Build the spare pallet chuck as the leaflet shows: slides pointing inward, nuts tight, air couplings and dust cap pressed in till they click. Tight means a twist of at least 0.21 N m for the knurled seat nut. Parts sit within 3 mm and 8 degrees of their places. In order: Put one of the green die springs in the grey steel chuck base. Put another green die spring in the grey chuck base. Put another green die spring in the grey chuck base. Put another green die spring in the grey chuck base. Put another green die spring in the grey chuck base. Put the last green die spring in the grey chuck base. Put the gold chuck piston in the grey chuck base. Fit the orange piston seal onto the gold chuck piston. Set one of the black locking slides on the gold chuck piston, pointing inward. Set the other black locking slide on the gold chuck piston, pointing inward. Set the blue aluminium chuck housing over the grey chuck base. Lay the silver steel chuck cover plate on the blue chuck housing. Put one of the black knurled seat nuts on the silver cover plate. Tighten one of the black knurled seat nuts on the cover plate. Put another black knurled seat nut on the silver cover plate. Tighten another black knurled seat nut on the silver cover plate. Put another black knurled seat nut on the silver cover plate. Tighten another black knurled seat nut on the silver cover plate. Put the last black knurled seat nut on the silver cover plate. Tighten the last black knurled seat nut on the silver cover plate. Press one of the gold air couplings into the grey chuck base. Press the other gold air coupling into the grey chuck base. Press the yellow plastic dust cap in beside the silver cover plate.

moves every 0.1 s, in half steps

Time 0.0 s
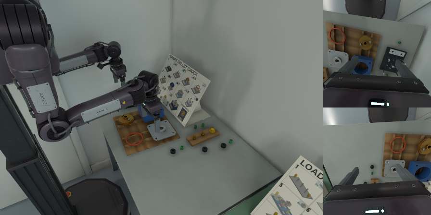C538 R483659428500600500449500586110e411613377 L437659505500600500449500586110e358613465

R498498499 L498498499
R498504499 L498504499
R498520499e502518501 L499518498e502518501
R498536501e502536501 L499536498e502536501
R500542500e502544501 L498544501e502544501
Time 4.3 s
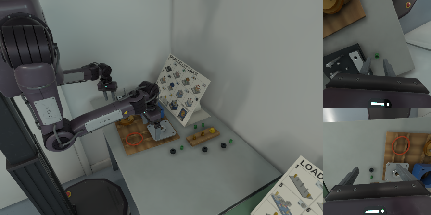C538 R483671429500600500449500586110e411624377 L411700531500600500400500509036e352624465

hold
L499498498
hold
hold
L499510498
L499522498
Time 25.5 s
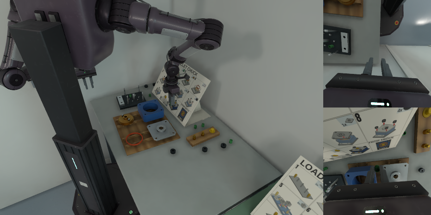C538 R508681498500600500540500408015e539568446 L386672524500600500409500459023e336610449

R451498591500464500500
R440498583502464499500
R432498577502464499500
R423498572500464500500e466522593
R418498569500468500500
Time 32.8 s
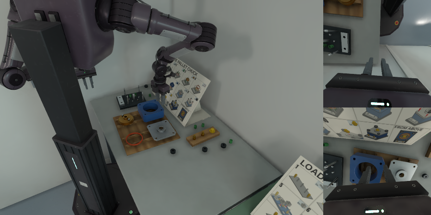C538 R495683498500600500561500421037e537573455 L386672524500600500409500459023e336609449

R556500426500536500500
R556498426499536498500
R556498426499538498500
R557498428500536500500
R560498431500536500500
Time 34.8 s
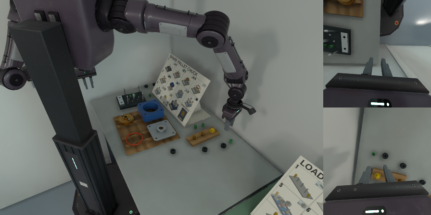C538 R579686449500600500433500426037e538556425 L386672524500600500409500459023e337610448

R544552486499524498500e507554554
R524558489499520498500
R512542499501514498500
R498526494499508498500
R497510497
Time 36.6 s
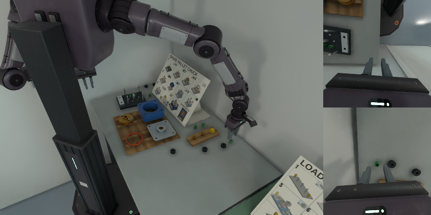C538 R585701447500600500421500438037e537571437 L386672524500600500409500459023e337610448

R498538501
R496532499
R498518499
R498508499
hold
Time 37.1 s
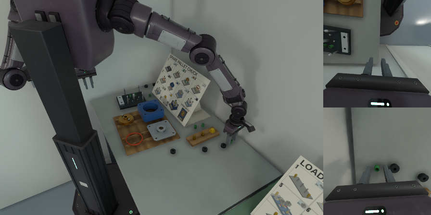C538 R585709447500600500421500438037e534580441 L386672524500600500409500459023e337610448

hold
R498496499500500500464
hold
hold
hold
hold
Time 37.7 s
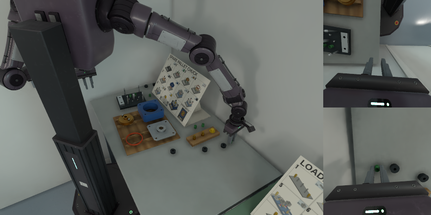C538 R585709447500600500421500438015e534580441 L386672524500600500409500459023e337610448

hold
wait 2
R498484501
R498468501
R498446499
R496430499
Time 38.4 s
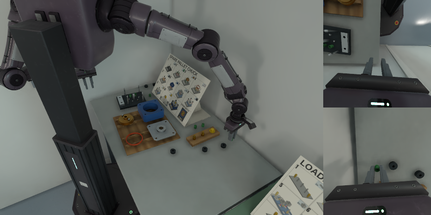C538 R585703447500600500421500438015e537573437 L386672524500600500409500459023e337610448

R488418501
R473416506
R450428514
R427446523
R410468527498498501500
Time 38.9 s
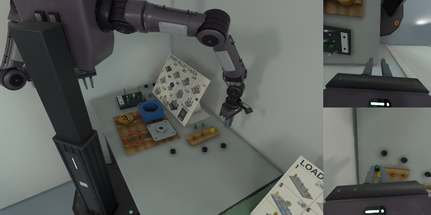C538 R575683450500600500422500438015e537554422 L386672524500600500409500459023e337610448

R403482531500496500500
R399492533501492502500
R399498531501488502500
R399500531500488500500
R399500531500488500500
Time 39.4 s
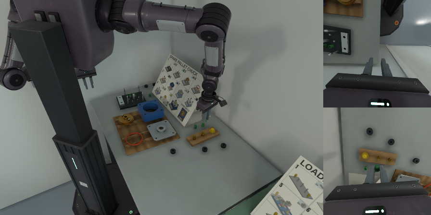C538 R548681459500600500427500432015e536549418 L386672524500600500409500459023e337610449

R399500533500486500500
R402498536500486500500
R404498542501486502500
R406500549501486502500
R413500560500486500500
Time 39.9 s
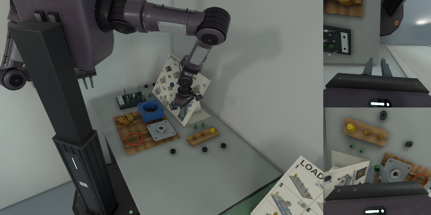C538 R521681470500600500437500423015e537554423 L386672524500600500409500459023e336610449

R421498568500486500500e512542563
R428498576500488500500
R433498581500488500500
R431500580500486500500
R433498581500486500500
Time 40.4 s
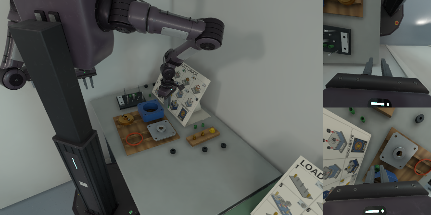C538 R503681488500600500446500416015e539567443 L386672524500600500409500459023e336610449

R435498581500486500500
R434498583500486500500
R433500581499486498500e470536600
R433500581499488498500e464528600
R435498581502488499500
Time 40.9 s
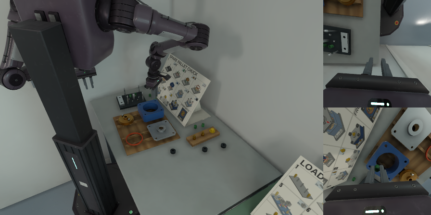C538 R485681511500600499458500409015e532577470 L386672524500600500409500459023e336610449

R435498581502486499500
R433498581500486500500
R433498581500488500500
R437498578500490500500
R440500575500492500500
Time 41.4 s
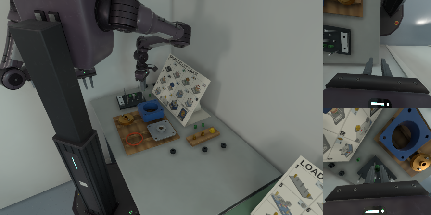C538 R465681536500600499470499405015e515583491 L386672524500600500409500459023e336609449

R449504564502494499500
R461514546
R477536527
R491556511e466518512
R499566502e471522506
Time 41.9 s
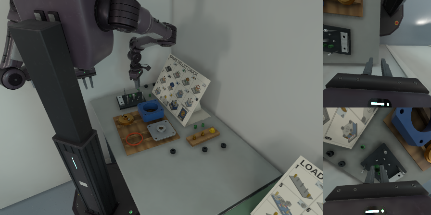C538 R455689548501600499472500404015e501587501 L386672524500600500409500459023e336609449

R501562498
R501546496
R500526500
R499512498
hold
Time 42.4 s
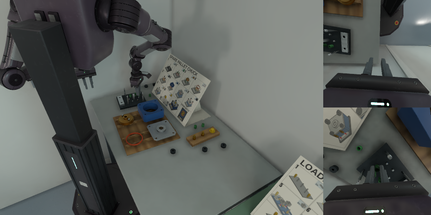C538 R455701548500600500472500404015e497591501 L386672524500600500409500459023e336610448

hold
R501498498
hold
R503498497
hold
R503500497
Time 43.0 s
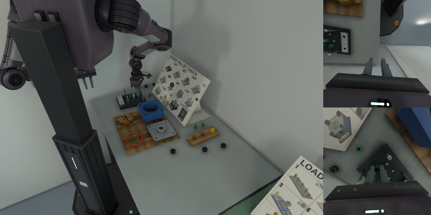C538 R456701548500600500473500404015e497591500 L386672524500600500409500459023e336610448

hold
hold
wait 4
R498508501
R496516501
R496518499
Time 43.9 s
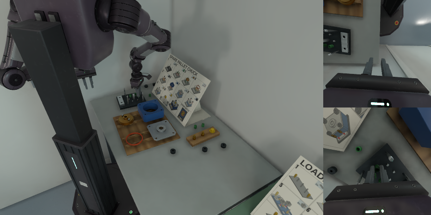C538 R455703548500600500473500404015e496592500 L386672524500600500409500459023e336610448

R498516499
R499510498
hold
hold
R499500498500500500510
R499500498500500500509
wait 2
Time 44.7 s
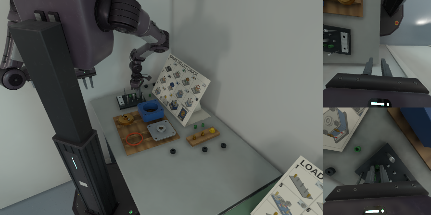C538 R455705548501600500472500404015e494593501 L386672524500600500409500459023e336610449

hold
hold
hold
hold
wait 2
R501484498
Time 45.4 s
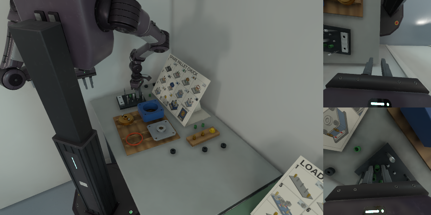C538 R455705548501600500472500404024e494593500 L386672524500600500409500459023e336610448

R501468498
R500454500
R499446498500498500500
R499446498500490500500
R501452496500482500500
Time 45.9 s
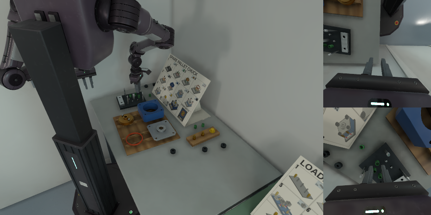C538 R455693548500600500476500403024e500588501 L386672524500600500409500459023e336610448

R507458490498480501500
R516462477498478501513
R534470457500472500500e552470479
R551480436500468500500
R561488422500466500500
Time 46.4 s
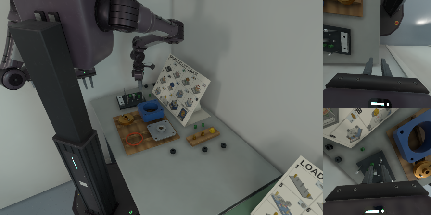C538 R461684541501600500497500400024e512581496 L386672524500600500409500459023e336610448

R567494415500466500500
R569496412498468501500
R567498413498472501500
R567500413500472500500
R567500413500472500500e548466418
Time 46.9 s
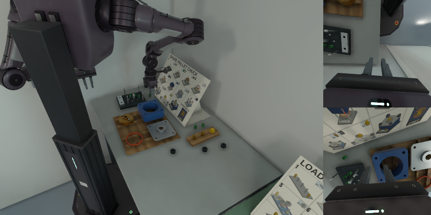C538 R482683516500600500530500405037e531574475 L386672524500600500409500459023e336610448

R567500415500472500500e541462418
R565498415500470500500
R564498416498466501500
R561498421500462500500
R553500431500462500500
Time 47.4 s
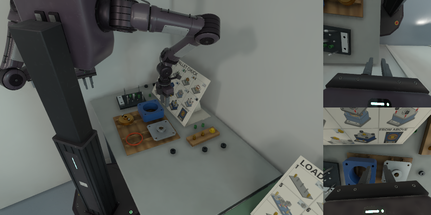C538 R499683495500600500555500417037e539564451 L386672524500600500409500459023e336610449

R548500441500462500500
R542498451500462500500
R540498458500462500500
R540498464500462500500
R541498468500462500500
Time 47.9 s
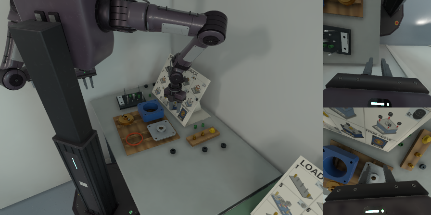C538 R512683481500600500581500442037e540558435 L386672524500600500409500459023e336610449

R542498474500462500500
R543500477499462498500
R542500480499462498500
R543498484500462500500
R545498489500464500500
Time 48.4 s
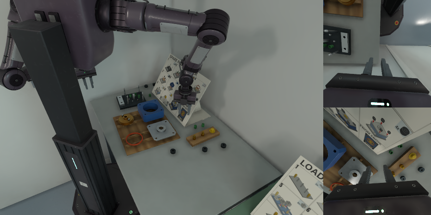C538 R526683474500600500598500479037e539556428 L386672524500600500409500459023e336610449

R545500491500464500500
R543502492500462500500
R542508492500462500500
R538516494500462500500
R534520495500462500500
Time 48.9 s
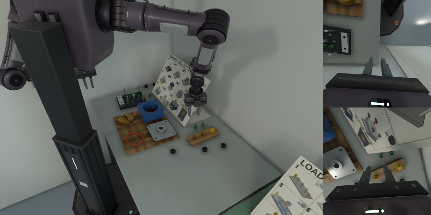C538 R538685472500600500599500511037e539556428 L386672524500600500409500459023e336610449

R527526494500462500500
R520532497499464498500
R513534496499464498500
R508534498500464500500
R504530499502468499500
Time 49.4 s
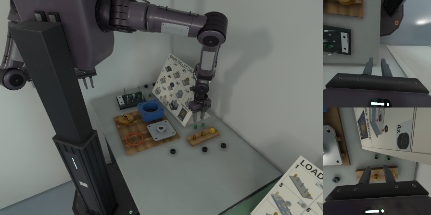C538 R545695472500600499587501549037e539560435 L386672524500600500409500459023e336610448

R501524498502474499500
R499514498500482500500
R498508499500490500500
hold
R498500499500498500500
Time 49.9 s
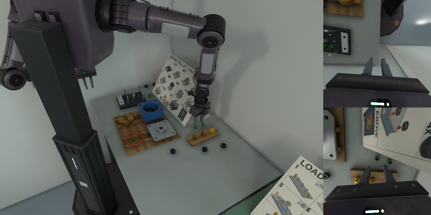C538 R545699471500600500579500561037e540562438 L386672524500600500409500459023e336610448

hold
hold
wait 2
R496496501
R494496502
hold
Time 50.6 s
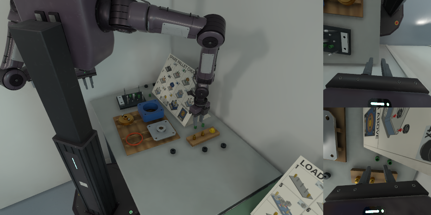C538 R544699472500600500578501562037e540562438 L386672524500600500409500459023e336610449

hold
R491508507507500504500
R488520516514500506500
R486532516510500506500
R487540514
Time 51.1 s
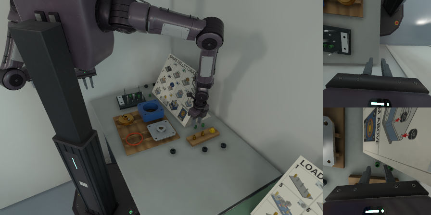C538 R542705475495600506578500562037e539565440 L386672524500600500409500459023e336610449

R492534508502500499500
R495522504
hold
R499500498
R499498498500500500464
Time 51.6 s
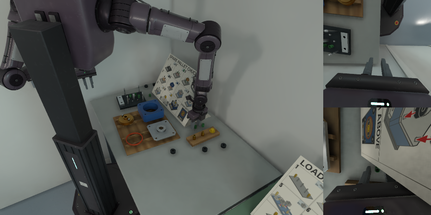C538 R542709476496600507579499562037e538569444 L386672524500600500409500459023e336610448

hold
hold
hold
hold
hold
hold
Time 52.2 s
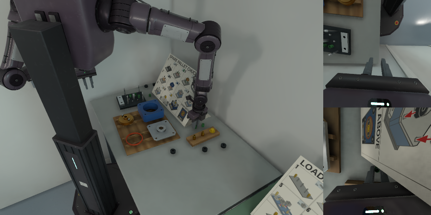C538 R542709476496600507578499562015e538569444 L386672524500600500409500459023e336610449

hold
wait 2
R506480486492500494500
R513462473485502492500
R509454479490504494500
R500450492497506497500
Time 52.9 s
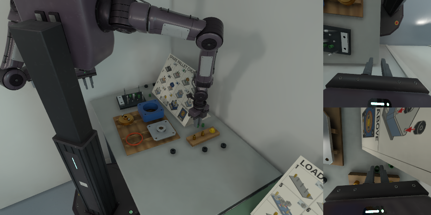C538 R544703472500600500579500561015e539565440 L386672524500600500409500459023e336610449

R495440497500516500500
R491432498500526500500
R477426494500528500500
R464426491500528500500
R444448487498526501500
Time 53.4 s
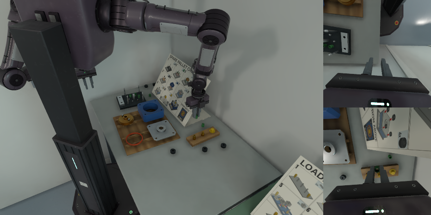C538 R540684471500600500591499542015e538555425 L386672524500600500409500459023e336610449

R428476489498524501500
R415492507500524500500
R404498529500526500500
R404498550500526500500
R409500561500526500500
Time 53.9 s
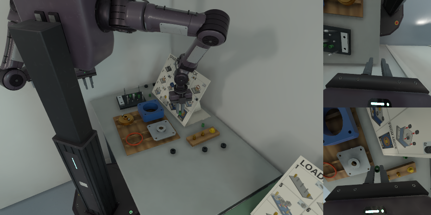C538 R517681476500600500598500519015e539557429 L386672524500600500409500459023e337610449

R413500568500524500500
R414498572500520500500e504536596
R416498571500516500500e497536601
R419498573500514500500e489536601
R416498571500514500500
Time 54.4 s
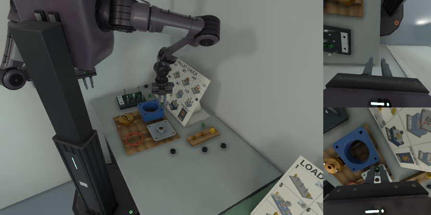C538 R493681495500600500600500501015e538567455 L386672524500600500409500459023e336610449

R416498571500516500500
R416500571500516500500
R416498571502516499500
R418498571502520499500
R418498571500522500500e439528586
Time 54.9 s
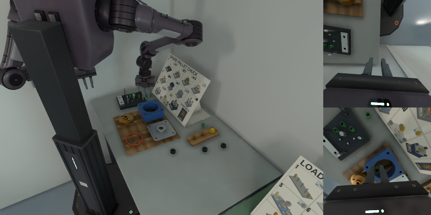C538 R472681513500600500599500487015e526578480 L386672524500600500409500459023e336610449

R416498571500524500500e432524582
R419498573502528499500
R418500571500530500500
R421500568500528500500
R433502558502526499500
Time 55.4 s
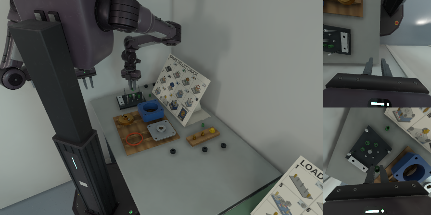C538 R447681535500600499591500459015e505585499 L386672524500600500409500459023e336609449

R448512544502524499500
R468532528502520499500
R485552513502516501500
R497566503
R502566499
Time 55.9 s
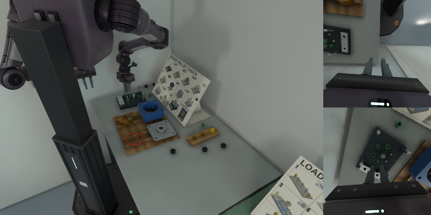C538 R439692543500600500583500445015e493591503 L386672524500600500409500459023e336609449

R501550498500500500500
R499528498
R499512498
hold
R501498498
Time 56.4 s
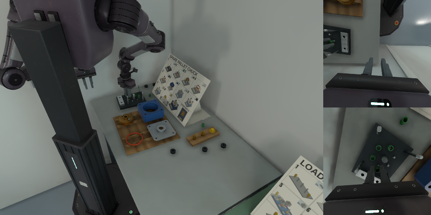C538 R439700543500600500583500445015e489594502 L386672524500600500409500459023e336609449

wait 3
R501500498
hold
hold
R501498496
hold
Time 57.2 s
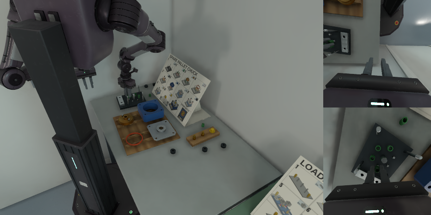C538 R439700543500600500583500445015e489594502 L386672524500600500409500459023e336609449

hold
hold
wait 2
R502510499
R504520501
R504520499
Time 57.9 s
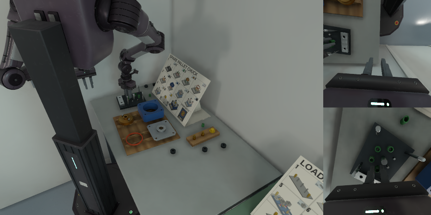C538 R440703543500600500583500445015e488594502 L386672524500600500409500459023e336609449

R502516499502500499500
R501510498
hold
hold
R501500498500500500510
R501500498500500500509
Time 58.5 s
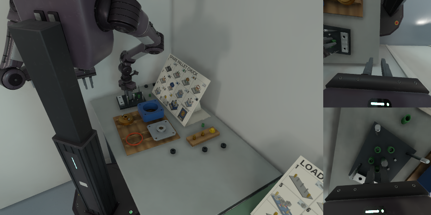C538 R440705543500600500583500445015e487595501 L386672524500600500409500459023e336609449

hold
hold
hold
hold
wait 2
R499484498
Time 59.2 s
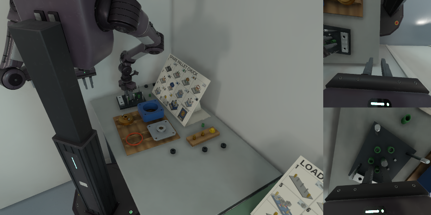C538 R440705543500600500583500445024e487595501 L386672524500600500409500459023e336609449

R499468498
R502448499
R501432498500498500500
R503432495500496500500
R506444490498494501500
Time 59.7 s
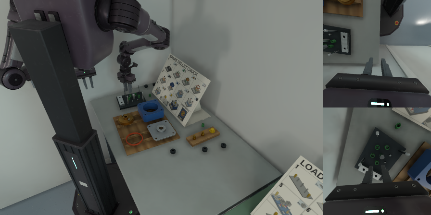C538 R440689542500600501584500446024e494590502 L386672524500600500409500459023e336609449

R520458474498494501500e536478496
R536470452500496500512
R551482432
R562490416500504500500
R566496411500514500500
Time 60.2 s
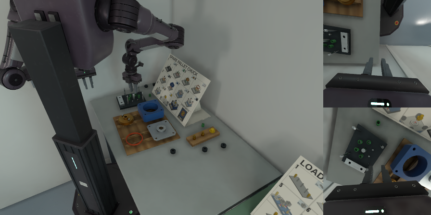C538 R453683526500600501584500446031e511586494 L386672524500600500409500459023e336610448

R566498411498520501500
R565500413498526501500
R564500416500530500500
R563500414500532500500
R563500414500534500500
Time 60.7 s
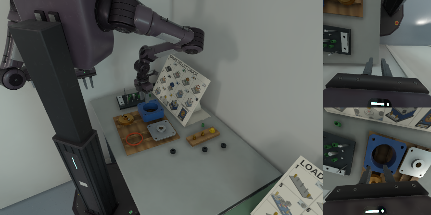C538 R470683505500600500569500427036e529582470 L386672524500600500409500459023e336610448

R560500419500536500500
R557500422500538500500e532460416
R556500424500538500500
R556498426500536500500
R557500424500536500500
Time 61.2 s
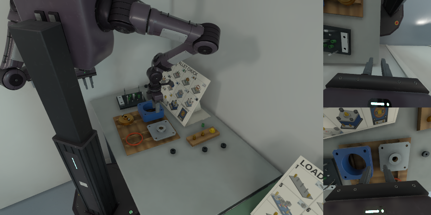C538 R488683481500600500535500406036e538571445 L386672524500600500409500459023e336610449

R557500424500538500500
R560498425500538500500
R567498427500536500500
R577498433500534500500
R588498442500532500500
